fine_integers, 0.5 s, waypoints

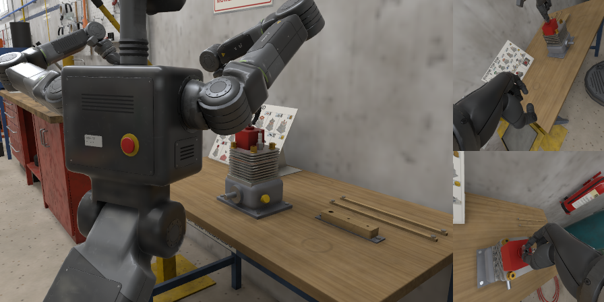R 412 -119 1032, -1 -2 -100, 39 -92 1, 2, tips 14 35 124, 17 60 125, 6 45 62, -10 43 56, -22 42 50. L 412 363 1113, 0 0 -100, -50 87 1, 12, tips 17 -28 106, 17 -67 108, 6 -43 74, -10 -40 66, -21 -39 59. Base. Camera -688 -572 1233, 87 42 -24, 43 -90 -1
41172,-11885,103212,30645,6274,-175,205,1420,3546,12404,1684,6044,12513,608,4457,6237,-994,4310,5595,-2190,4175,5040,41235,36322,111287,8105,-30320,-76,1223,1717,-2765,10608,1721,-6680,10796,626,-4297,7368,-1010,-4013,6601,-2127,-3930,5924,0,0,0

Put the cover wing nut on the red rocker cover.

41265,-11797,103187,29602,-10370,-216,0,1920,5045,11904,1784,4444,11913,603,4459,6229,-1004,4331,5590,-2153,4178,5030,41252,36248,111309,8110,-30331,-82,1231,1712,-2761,10608,1746,-6608,10788,626,-4336,7337,-1016,-4060,6531,-2132,-3973,5894,-8,-4,-2
